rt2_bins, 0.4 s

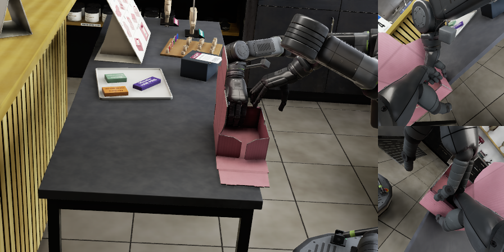R 490 155 821, 0 2 -100, -41 91 1, 3, tips 17 43 121, 19 61 125, 3 60 124, -12 60 121, -28 59 109. L 403 128 887, 8 2 -100, -98 -20 -8, 67, tips 15 -6 124, 21 -88 126, 4 -87 125, -13 -88 122, -28 -89 109. Base. Camera 121 1846 1614, 27 -86 -43, -94 -33 7

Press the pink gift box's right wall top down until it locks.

0 129 128 132 128 128 128 255 128 128 128 128 128 128 128 128 128 128 128 128 128 128 128 129 137 177 127 129 129 20 128 133 128 128 123 128 127 126 126 128 123 128 128 125 126 128 128 128
